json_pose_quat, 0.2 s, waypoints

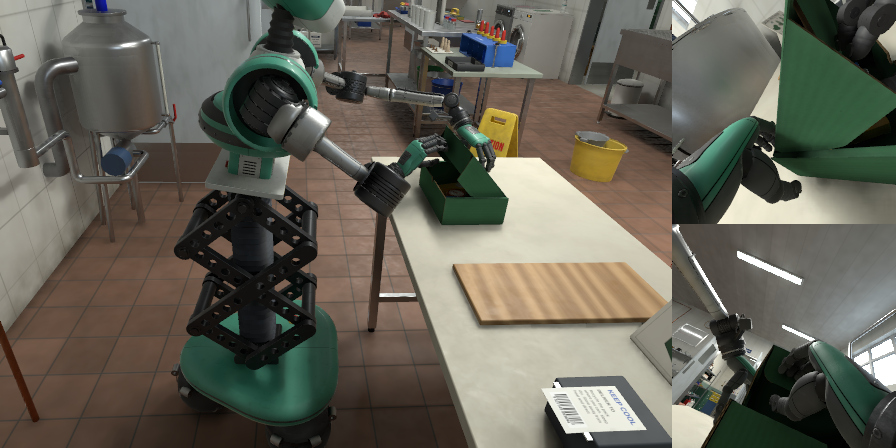R 507 132 907, 92 36 -15, 16 1 99, 36, tips 15 22 125, 21 71 125, 4 75 124, -12 74 120, -27 74 110. L 639 186 836, 10 -18 -98, -53 82 -21, 59, tips 15 -9 124, 21 -82 125, 4 -84 125, -12 -85 121, -27 -87 109. Base. Camera 158 -1189 1402, 4 87 -49, 100 -2 3
{"right": {"position": [0.507, 0.132, 0.907], "rotation": [0.356, 0.443, 0.616, 0.546], "gripper": 0.036, "thumb": [0.015, 0.022, 0.125], "index": [0.021, 0.071, 0.125], "middle": [0.004, 0.075, 0.124], "ring": [-0.012, 0.074, 0.120], "little": [-0.027, 0.074, 0.110]}, "left": {"position": [0.639, 0.186, 0.836], "rotation": [0.024, -0.278, 0.955, -0.103], "gripper": 0.059, "thumb": [0.015, -0.009, 0.124], "index": [0.021, -0.082, 0.125], "middle": [0.004, -0.084, 0.125], "ring": [-0.012, -0.085, 0.121], "little": [-0.027, -0.087, 0.109]}, "base": [0.000, 0.000, 0.000]}

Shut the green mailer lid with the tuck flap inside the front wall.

{"right": {"position": [0.513, 0.132, 0.902], "rotation": [0.336, 0.461, 0.625, 0.533], "gripper": 0.034, "index": [0.021, 0.072, 0.126], "middle": [0.004, 0.071, 0.125], "ring": [-0.012, 0.068, 0.120]}, "left": {"position": [0.637, 0.185, 0.834], "rotation": [0.024, -0.273, 0.956, -0.102], "gripper": 0.058, "index": [0.022, -0.081, 0.125], "little": [-0.027, -0.086, 0.109]}}
